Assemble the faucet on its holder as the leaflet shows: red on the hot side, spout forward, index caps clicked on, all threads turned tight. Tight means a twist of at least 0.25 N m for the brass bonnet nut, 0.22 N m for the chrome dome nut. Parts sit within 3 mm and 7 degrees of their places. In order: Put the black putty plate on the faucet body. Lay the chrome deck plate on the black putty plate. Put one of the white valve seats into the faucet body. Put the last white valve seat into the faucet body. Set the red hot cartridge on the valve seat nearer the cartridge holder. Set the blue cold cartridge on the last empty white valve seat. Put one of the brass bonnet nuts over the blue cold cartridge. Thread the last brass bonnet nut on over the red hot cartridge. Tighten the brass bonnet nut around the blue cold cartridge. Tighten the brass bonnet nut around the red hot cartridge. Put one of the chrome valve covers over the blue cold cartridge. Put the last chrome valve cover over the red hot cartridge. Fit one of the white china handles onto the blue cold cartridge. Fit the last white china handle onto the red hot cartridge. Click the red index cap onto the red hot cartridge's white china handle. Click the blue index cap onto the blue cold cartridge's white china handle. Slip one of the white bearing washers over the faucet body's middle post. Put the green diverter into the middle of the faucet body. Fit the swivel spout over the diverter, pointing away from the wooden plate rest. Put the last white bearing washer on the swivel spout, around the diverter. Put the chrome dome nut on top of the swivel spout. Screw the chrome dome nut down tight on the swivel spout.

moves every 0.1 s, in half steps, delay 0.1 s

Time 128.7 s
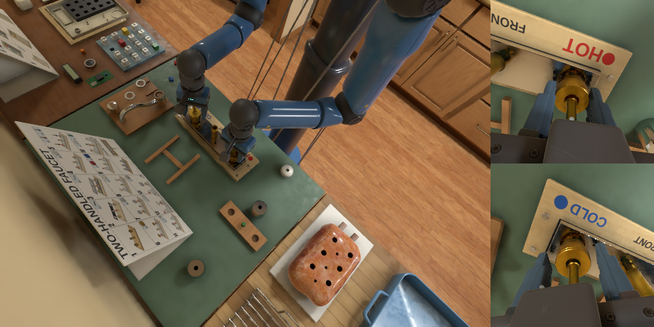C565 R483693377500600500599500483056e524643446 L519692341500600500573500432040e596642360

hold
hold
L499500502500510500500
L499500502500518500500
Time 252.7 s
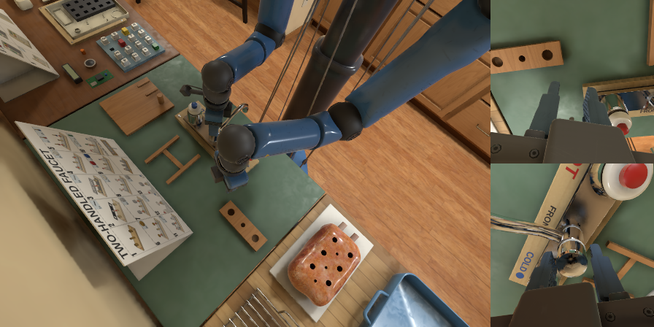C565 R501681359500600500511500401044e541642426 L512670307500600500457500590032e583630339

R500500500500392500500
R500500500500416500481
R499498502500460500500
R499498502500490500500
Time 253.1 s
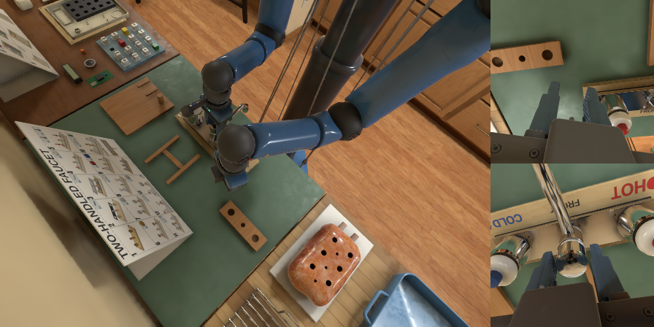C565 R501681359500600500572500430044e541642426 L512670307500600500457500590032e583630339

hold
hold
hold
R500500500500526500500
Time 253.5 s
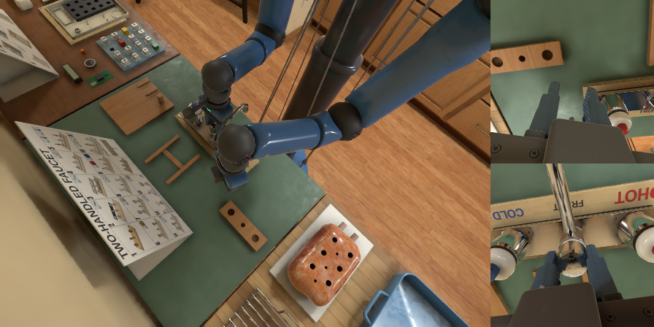C565 R501681359500600500572500431035e541642426 L512670307500600500457500590032e583630339

R500500500500570500500
R500502500500600500500
R500502500500608500500
R500502500500608500500
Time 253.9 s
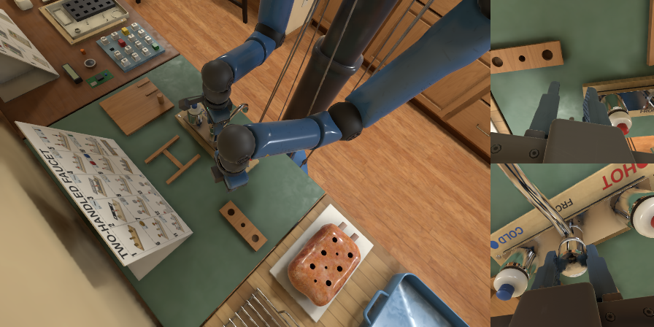C565 R501681359500600500525500403035e541642426 L512670307500600500457500590032e583630339

R500502500500608500500
R500502500500610500500
R500502500500610500500
R500502500500610500500
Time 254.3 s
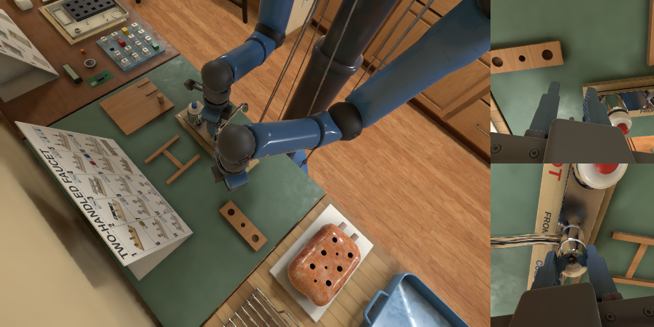C565 R501681359500600500446500416035e541642425 L512670307500600500457500590032e583630339

R500502500500610500500
R501502498500608500500
R501502498500610500500
R500502500500610500500
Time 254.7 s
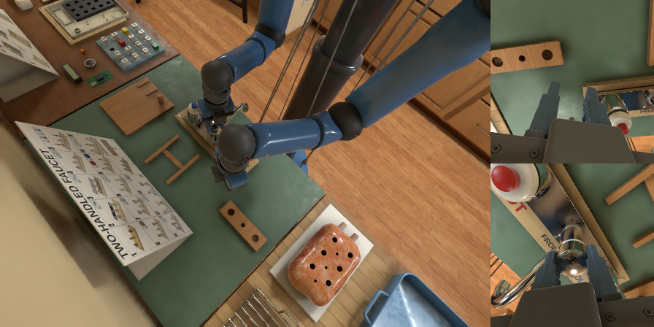C565 R501681359500600500401500483035e541642425 L512670308500600500457500590032e583630339

R500502500500610500500
R500502500500610500500
R500502500500608500500
R500502500500608500500
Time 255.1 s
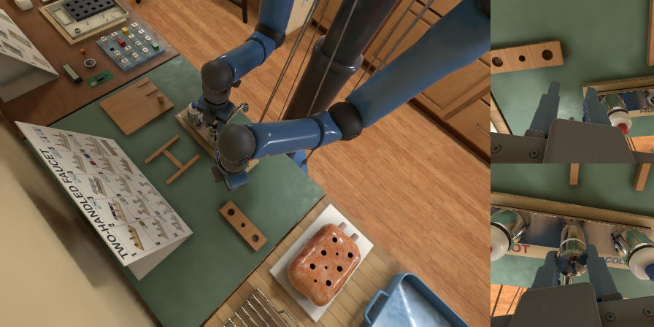C565 R501681359500600500422500562035e541642426 L512670307500600500457500590032e583630339

R500502500500610500500
R500502500502610501500
R500502500502610501500
R500502500500610500500
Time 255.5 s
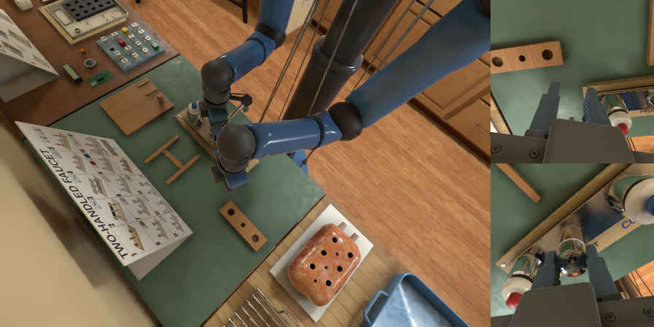C565 R501681359500600500493500600035e541642425 L512670307500600500457500590032e583630339

R500500500500610500500
R500500500500610500500
R500500500500608500500
R500500500500608500500
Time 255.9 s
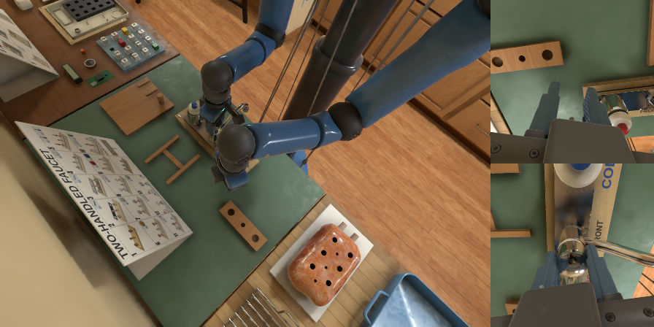C565 R501681359500600500569500572035e541642426 L512670307500600500457500590032e583630339

R500500500500610500500
R500500500500610500500
R500500500500610500500
R500500500500584500500
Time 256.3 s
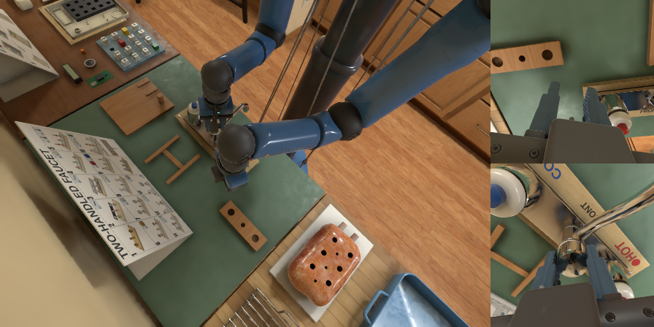C565 R501681359500600500600500498035e541642426 L512670307500600500457500590032e583630339

R500500500500540500500
hold
hold
R500500500500500500510
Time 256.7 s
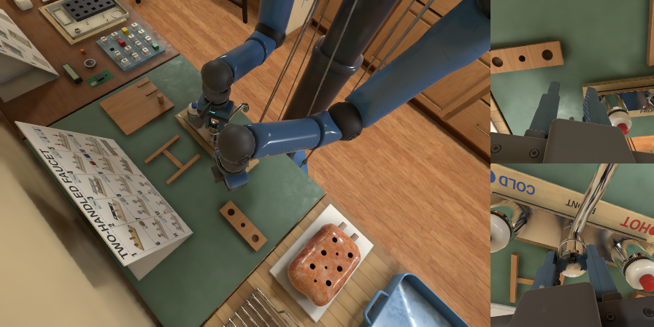C565 R501681359500600500595500470035e541642426 L512670307500600500457500590032e583630339

R500500500500500500508
hold
hold
R500500500500492500500
R500500500500452500500
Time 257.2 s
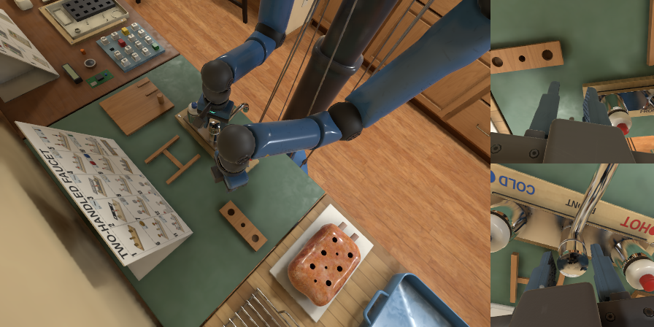C565 R501681359500600500596500471043e541642426 L512670307500600500457500590032e583630339

R502500501500408500500
R502500501500390500500
R500500500500386500500
R500500500500386500500
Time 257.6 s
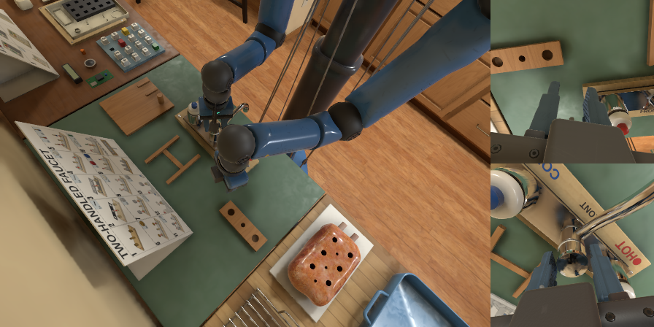C565 R501682359500600500593500537043e541642426 L512670307500600500457500590032e583630339

R500498500500386500500
R500498500500384500500
R500500500500384500500
R500500500500386500500
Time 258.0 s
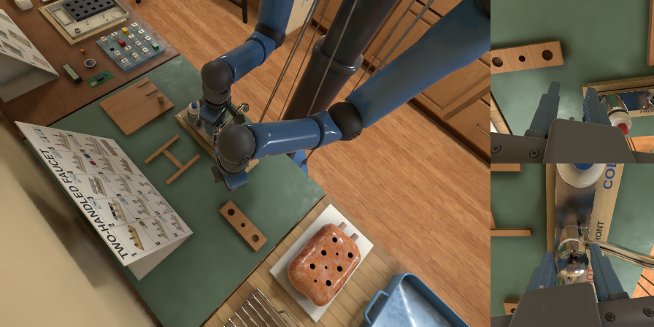C565 R501681359500600500531500595043e541642426 L512670307500600500457500590032e583630339

R500500500500386500500
R500500500500386500500
R502500501500386500500
R502498501500384500500
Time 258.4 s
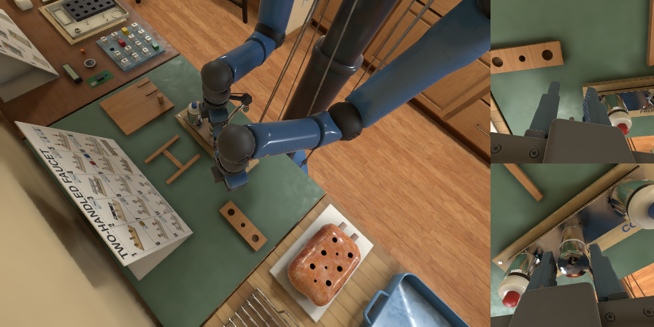C565 R501682359500600500448500585043e541642426 L512670307500600500457500590032e583630339

R500498500500384500500
R500500500500386500500
R499500502500386500500
R499500502500386500500
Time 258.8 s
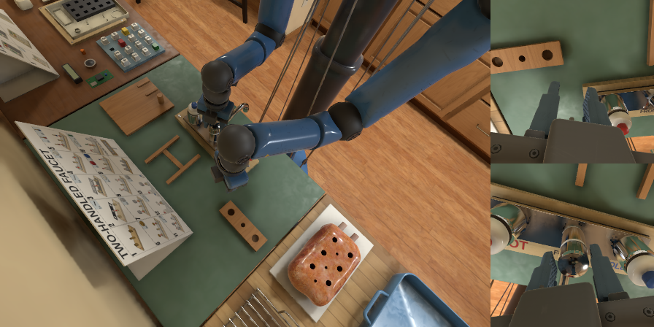C565 R501682359500600500401500514043e541642426 L512670307500600500457500590032e583630339

R500500500500384500500
R500500500500384500500
R500498500500394500482
R500498500499434502500
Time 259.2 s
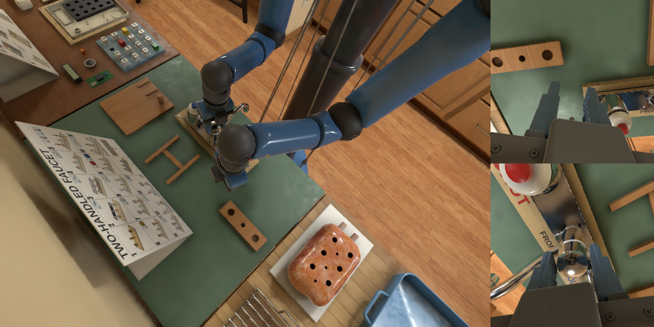C565 R501682359500600500425500433043e541642425 L512670307500600500457500590032e583630339

hold
R502500501500496500500
R500500500
hold
